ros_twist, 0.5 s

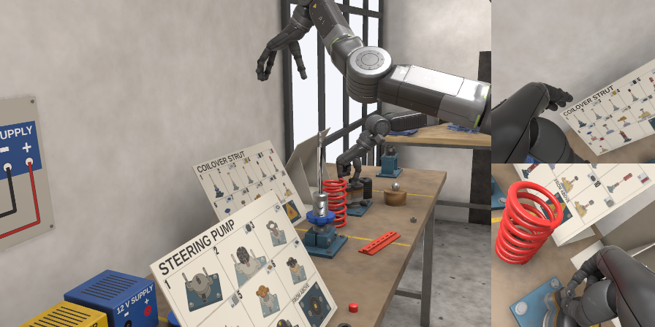R 526 -282 107, -1 -1 -100, 89 46 -1, 3, tips 15 34 124, 16 61 125, 7 44 67, -10 40 59, -21 40 53. L 614 47 501, 0 0 -100, -100 0 0, 96, tips 15 12 123, 21 -106 124, 4 -106 125, -13 -107 122, -28 -104 102. Base. Camera 78 1254 567, 47 -85 -23, -88 -48 -5

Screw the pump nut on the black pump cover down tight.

right_twist: {linear: {x: 0.000, y: 0.000, z: 0.000}, angular: {x: 0.00, y: -0.01, z: -1.74}}
right_gripper: {position: 0.000}
right_thumb: {thumb_x: 0.000, thumb_y: 0.000, thumb_z: 0.000}
right_index: {index_x: 0.000, index_y: 0.000, index_z: 0.000}
right_middle: {middle_x: 0.000, middle_y: 0.002, middle_z: -0.006}
right_ring: {ring_x: -0.002, ring_y: 0.003, ring_z: -0.004}
right_little: {little_x: -0.001, little_y: 0.003, little_z: -0.006}
left_twist: {linear: {x: 0.000, y: 0.000, z: 0.000}, angular: {x: 0.00, y: 0.00, z: 0.00}}
left_gripper: {position: 0.096}
left_thumb: {thumb_x: 0.000, thumb_y: 0.000, thumb_z: 0.000}
left_index: {index_x: 0.000, index_y: 0.000, index_z: 0.000}
left_middle: {middle_x: 0.000, middle_y: 0.000, middle_z: 0.000}
left_ring: {ring_x: 0.000, ring_y: 0.000, ring_z: 0.000}
left_little: {little_x: 0.000, little_y: 0.000, little_z: 0.000}
cmd_vel: {linear: {x: 0.000, y: 0.000}, angular: {z: 0.000}}
